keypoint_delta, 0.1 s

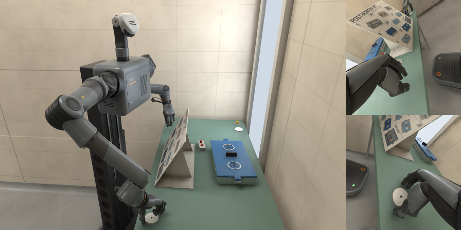R -97 790 758, -1 100 0, 72 1 70, 68, tips 17 4 123, 27 89 125, 6 89 125, -13 40 66. L -43 747 1541, 1 100 0, -37 0 93, 19, tips 17 -29 123, 25 -65 124, 6 -64 124, -13 -40 67. Base. Camera 810, 0 40 91, 100 1 0

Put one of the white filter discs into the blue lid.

R500507501497499496504499502t500500500i500500500r500500500 L500500500498500504501500496t501500500i500500500m500500500r500500500
